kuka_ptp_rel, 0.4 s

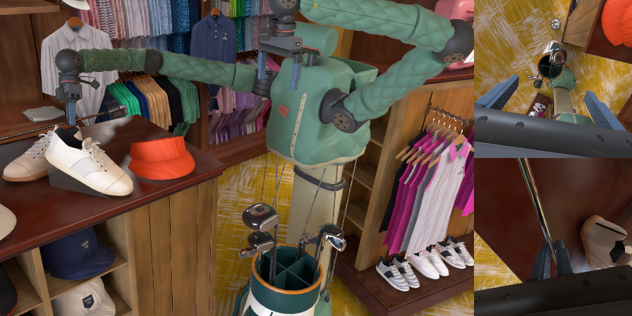R joints 103 39 -90 69 -69 75 -147, 1011 -255 1437, 25 43 -87, 0 89 45, 11. L joints -19 135 45 97 134 -98 36, 658 343 1679, 0 0 -100, 0 -100 0, 110. Torso joints 877. Camera 1481 1074 1996, -61 -65 -46, -74 67 5

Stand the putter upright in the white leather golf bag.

R: PTP_REL {A1 -3.43, A2 2.49, A3 6.00, A4 -1.61, A5 11.13, A6 -4.09, A7 -2.37}
R: GRIP(0.0)
L: PTP_REL {A1 -0.01, A2 -0.04, A3 -0.02, A4 0.10, A5 -0.03, A6 0.07, A7 0.04}
SET_torso({t1 0.9})
